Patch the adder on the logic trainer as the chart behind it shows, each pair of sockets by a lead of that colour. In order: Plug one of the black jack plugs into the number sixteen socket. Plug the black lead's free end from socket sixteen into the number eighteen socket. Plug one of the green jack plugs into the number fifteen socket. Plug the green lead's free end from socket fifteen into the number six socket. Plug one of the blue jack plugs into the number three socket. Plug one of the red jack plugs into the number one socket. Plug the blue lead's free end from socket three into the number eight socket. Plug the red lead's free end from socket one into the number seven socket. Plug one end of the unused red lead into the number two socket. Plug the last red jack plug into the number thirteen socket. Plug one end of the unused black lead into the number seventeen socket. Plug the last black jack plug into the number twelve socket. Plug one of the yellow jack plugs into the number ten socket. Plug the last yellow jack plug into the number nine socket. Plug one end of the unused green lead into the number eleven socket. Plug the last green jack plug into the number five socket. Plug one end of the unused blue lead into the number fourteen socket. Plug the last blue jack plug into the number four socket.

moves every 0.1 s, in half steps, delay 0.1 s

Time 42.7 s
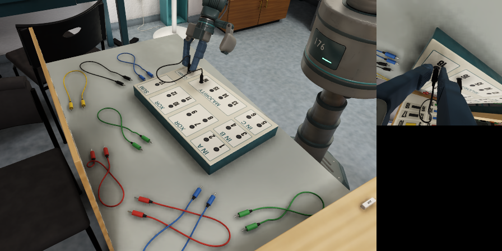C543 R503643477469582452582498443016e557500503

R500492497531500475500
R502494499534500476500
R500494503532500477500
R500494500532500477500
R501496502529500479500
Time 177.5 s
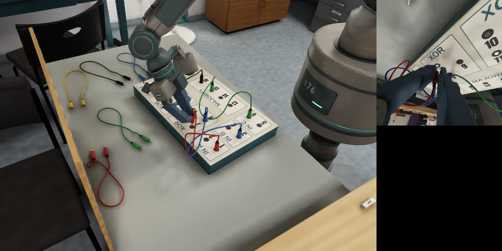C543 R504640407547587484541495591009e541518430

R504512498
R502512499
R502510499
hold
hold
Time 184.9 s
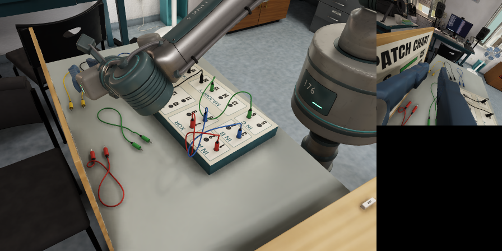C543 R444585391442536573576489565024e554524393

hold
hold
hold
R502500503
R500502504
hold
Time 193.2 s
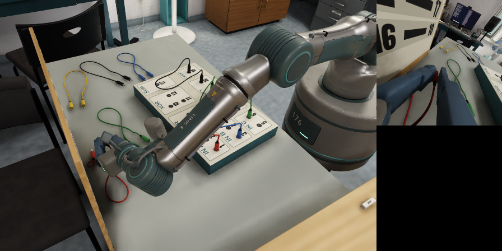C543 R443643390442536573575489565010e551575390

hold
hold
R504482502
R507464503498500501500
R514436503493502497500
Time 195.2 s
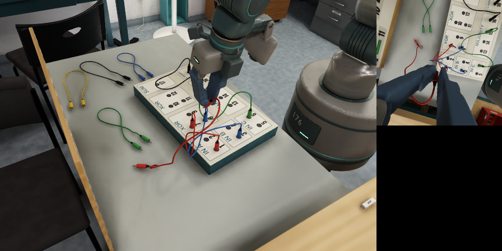C543 R514599379489599509585504552010e594501420

R509604566459512464500
R495608564460512465500
R493604553465510469500
R497598537470508475500
R501586521481506484500
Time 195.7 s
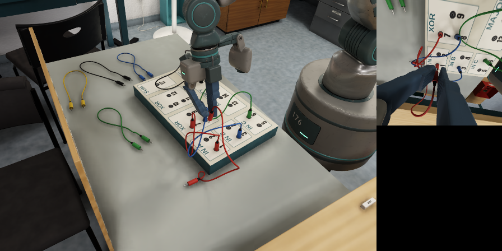C543 R515624393517596476589495545010e581506430

R503568508
R504546502498500499500
R503528499500500500500
R502512501
hold
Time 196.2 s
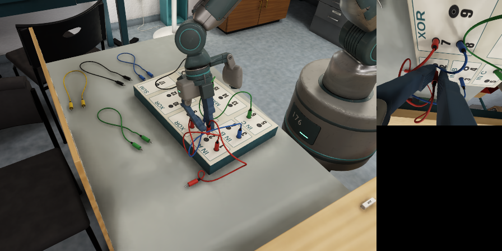C543 R516638395522593470590493543010e570513431

hold
hold
hold
hold
hold
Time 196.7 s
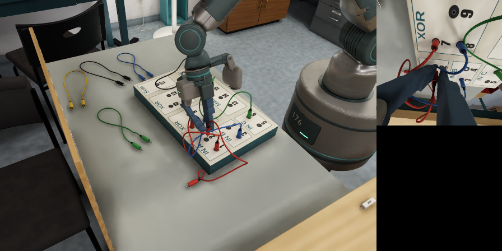C543 R515638395522593470590493543010e570514431

hold
hold
R501496498
hold
hold
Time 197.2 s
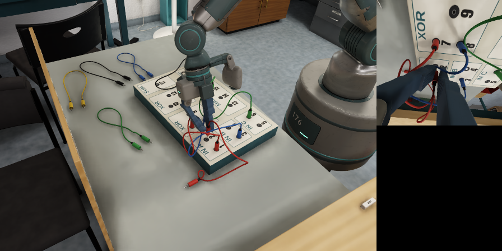C543 R515638395522593470590493543010e570514431

R503498499
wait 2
R500502500
R498506499
R498510499
R500508500
R503508499
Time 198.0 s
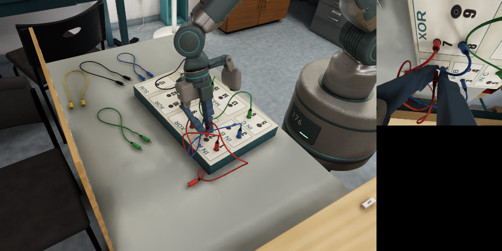C543 R515639395522593470590493543010e569515431

R503510499
R503512499
R502514501
R502516501
R502516501
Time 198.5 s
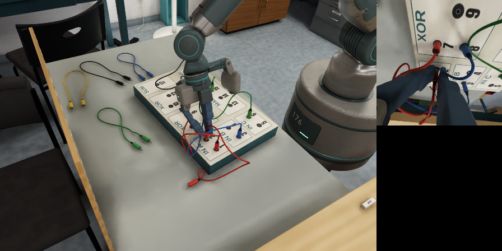C543 R515642394522593470590493543010e568516431

R504520502
R504522500
R504522500
hold
hold
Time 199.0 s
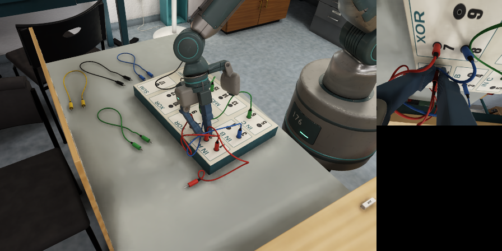C543 R515643394521593469590494543010e566517431

hold
R504504500
R504496500
hold
hold
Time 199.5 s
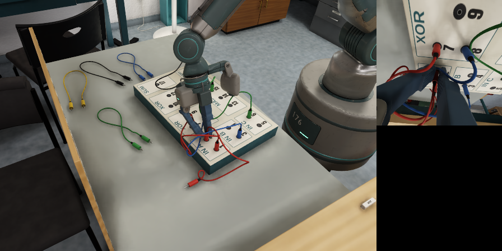C543 R515644395521593470590493543010e567517430

hold
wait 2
R504498500500500500510
R506498501500500500509
R505496502
R505492504
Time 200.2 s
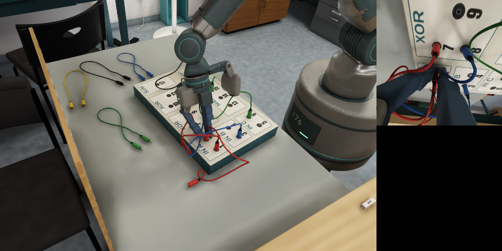C543 R515644395521593470590494543018e567516430

R499484506
R497474507
R492460512
R491448516
R490446517
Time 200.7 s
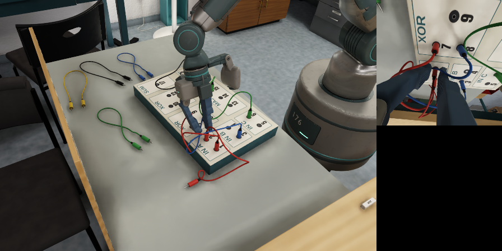C543 R514638396521593470590493543019e569514432

R491452516
R493466510
R498478505
R501490503
hold
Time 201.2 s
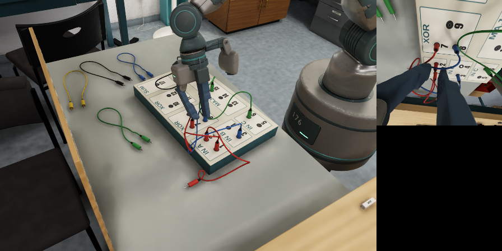C543 R512629399521593470590493543019e573511434

hold
hold
R502482501
R503464499
R500438496504494506500
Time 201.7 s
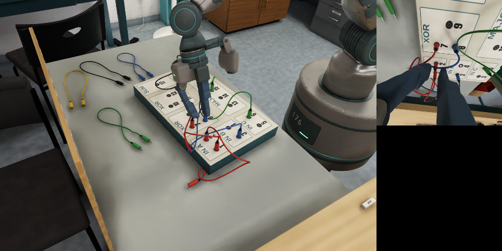C543 R512627399521593470590493543019e573511434

R498424486509486513500
R491416458515478520500
R487426428518474523500
R483452401519472523500
R479476384522472521500
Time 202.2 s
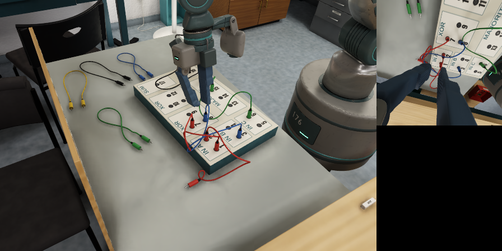C543 R510611392513597480584499554019e583505431

R479496379522472521500
R479506381521472519500
R484520406517476517500
R489530434513482513500
R494530467
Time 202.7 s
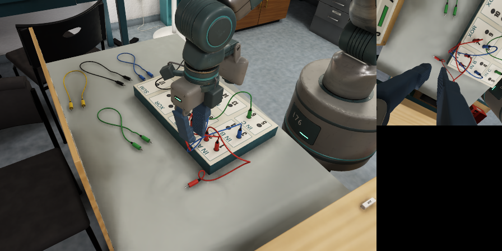C543 R505611362498600502568500573019e581512412

R499524490
R500514503498500501500
hold
hold
R503496503
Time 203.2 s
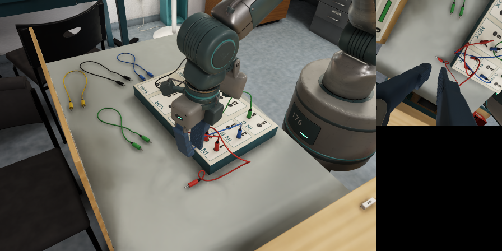C543 R504616359496600503566500575019e579515408

hold
hold
hold
R501498502
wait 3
R501498504
hold
hold
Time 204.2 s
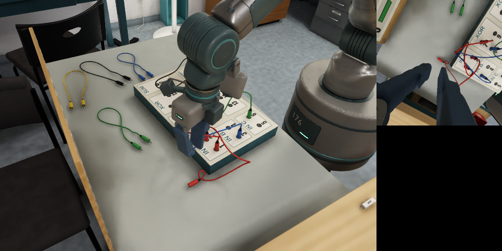C543 R504616360496600503566500575019e579515408

R501496502
R501498502500500500497
R504510499
R506524495501498502500
R506530495511490509500
R503528497522478516500
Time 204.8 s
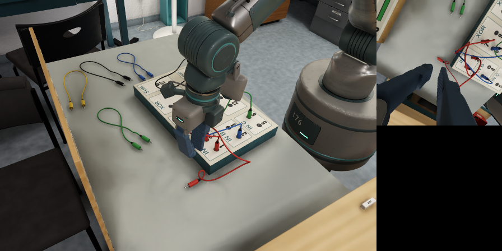C543 R505618359496600504566500575016e579515408

R503524500531468521500
R500522503537462522500
R498520504539456522500
R497520504538454523500
R497522503532450519500
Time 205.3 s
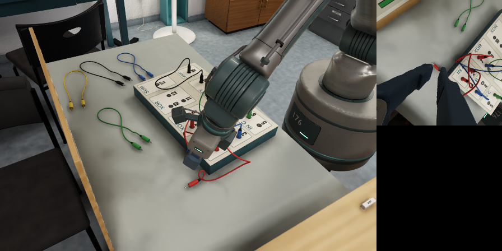C543 R505625359476594525544488589016e582518399

R498524501528446516500
R496526501521444512500
R498526500513442511500
R496524498504440510500
R496524497499438510500
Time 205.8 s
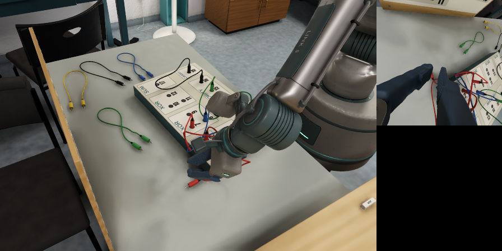C543 R504632358451583527503471595016e586518395

R497522497495442511500
R499520497493446512500
R499518497492454512500
R500520500493464507500
R500530503495476504500
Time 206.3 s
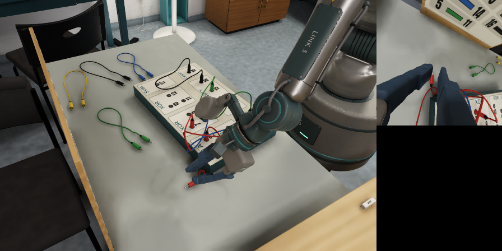C543 R503638357437578498462471588016e587514401

R497538507497486503500
R496538507
R496526507
R499512507
hold
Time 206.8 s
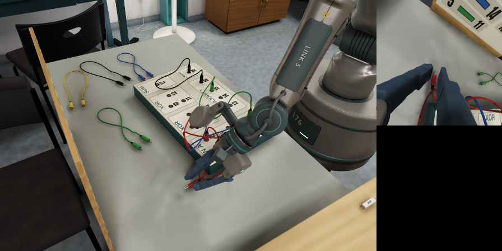C543 R502647358436576489452472583016e582517400

hold
hold
hold
hold
hold
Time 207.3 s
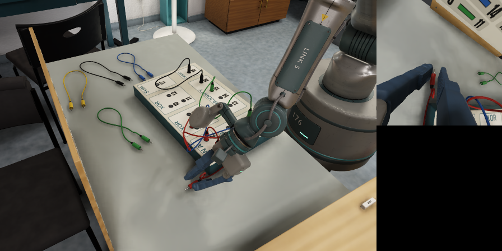C543 R502647359436576489452472583016e582518400

R499504501
R499512501499498501500
R499520504497496500500
R500522506499496499500
R497522506500496500500
R499522504500496500500
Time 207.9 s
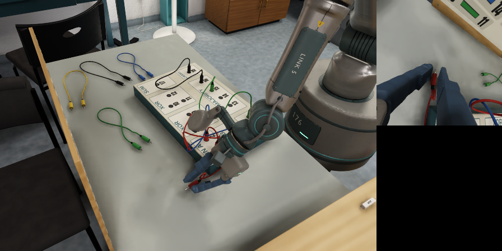C543 R501651359436576487451473583016e579520399

R499518504
R499510504500498500500
hold
R499508504501500501494
R500506506501500501500
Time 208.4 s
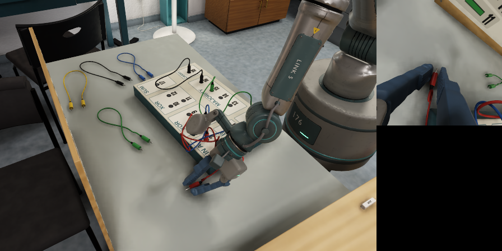C543 R501654359437576485449473581015e577522399

hold
hold
R499506504500500500497
hold
hold
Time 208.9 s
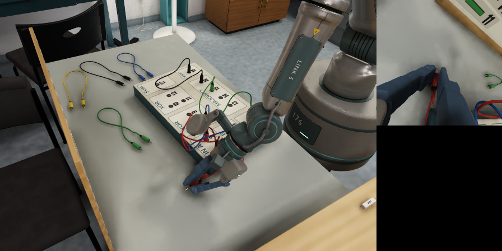C543 R501654359436576485449472581010e577522399

hold
R490504499500504500500
R480504492500506500500
R466504478500510500500
R457504470500514500500
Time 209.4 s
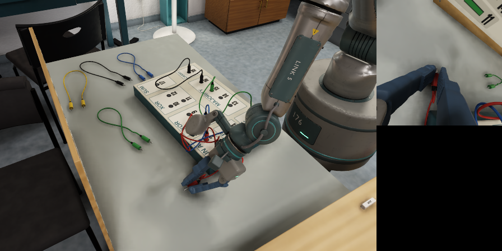C543 R499654359436576486450473582009e577523398

R450504462500516500500
R448502460500516500500
R452502461500514500500
R450502461499514502500
R451502461499516502500
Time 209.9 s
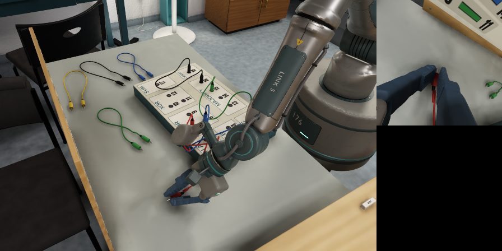C543 R488654350435576495461472588009e574530392

R452502464499516502500
R455502466499514502500
R461502471499510502500
R471502478499508502500
R482502487499506502507
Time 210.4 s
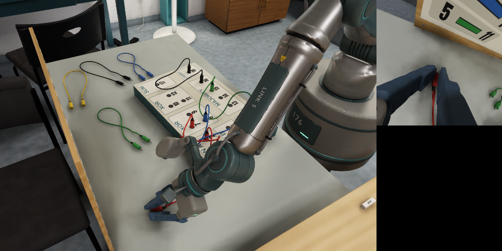C543 R477654341435576503472472592009e570540387

R490498497
R495494502
R496492503
R501490498
R502482496
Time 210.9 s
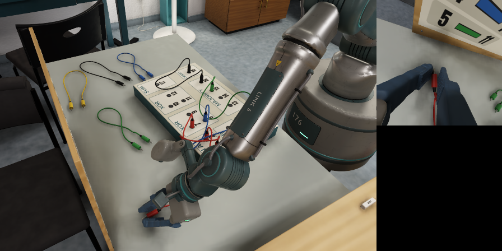C543 R475654339435576505475472593016e570542386

R505470496
R503466495
R503468495
R502478496
hold
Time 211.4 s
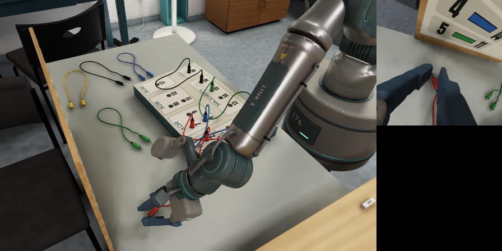C543 R475649337435576504474473593016e571539386

hold
hold
hold
R503496504500500500518
R503482504
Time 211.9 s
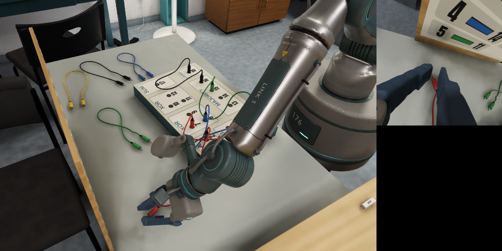C543 R475648337435576504475473593016e572539386

R501464503498500499500
R501442503492506498500
R501432503484514496500
R503438504471526490500
R503456503458536486500
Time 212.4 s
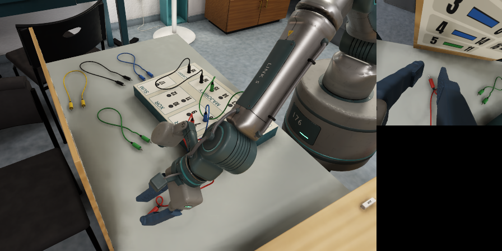C543 R476637337436577503480480596034e574533389

R503470503453542482500
R506476501453544481500
R504478500455546480500
R504478502456546480500
R504478501458548478500
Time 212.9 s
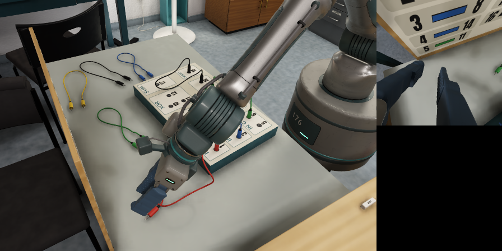C543 R476630337448585492517519597034e574528395

R505476502459548478500
R505476502460548477500
R504478502462548476500
R504478502465550473500
R504478502465550473500
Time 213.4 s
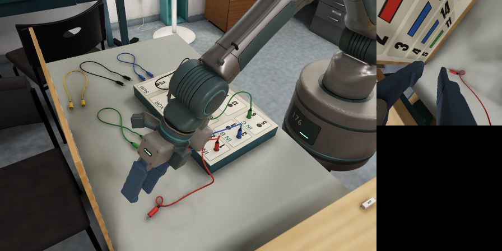C543 R477625337460590481559541570034e572525400

R504476501466550471500
R503476502468550473500
R503476502470552473500
R504476505470552471500
R506474502471552471500
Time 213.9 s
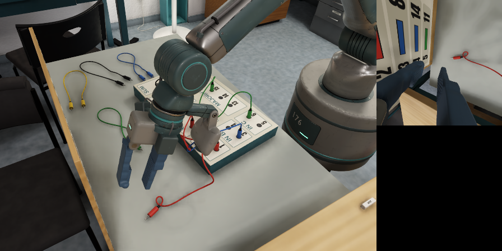C543 R477620337470591472588538529034e570524404

R503474503473552471500
R504476503473552471500
R504478504474552468500
R504480508475552467500
R503486510475552467500
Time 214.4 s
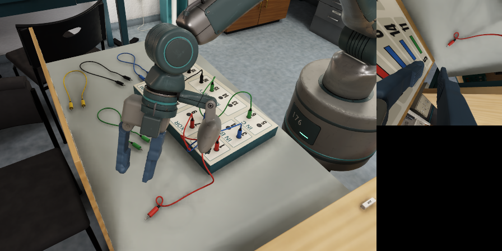C543 R478615337479590462597514479034e569523408

R505498509476552467500
R504510509477552466500
R503518505477552465500
R502518503476552466500
R503516503477552466500
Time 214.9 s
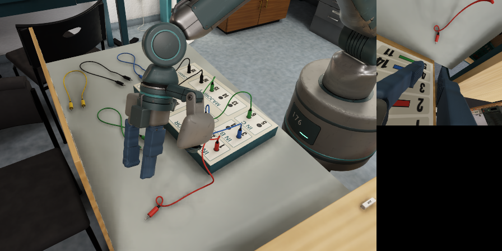C543 R479616339486586451572475436034e567524412

R505516504477550464500
R503516502478548463500
R502518501478548462500
R502518501477548461500
R504518501478548460500
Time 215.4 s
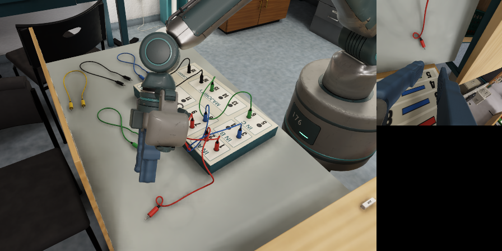C543 R479621339489579440527444422034e564526414

R504516500477548459500
R504516500477546457500
R502516502475544458500
R502516502475542457500
R502516502476542456500
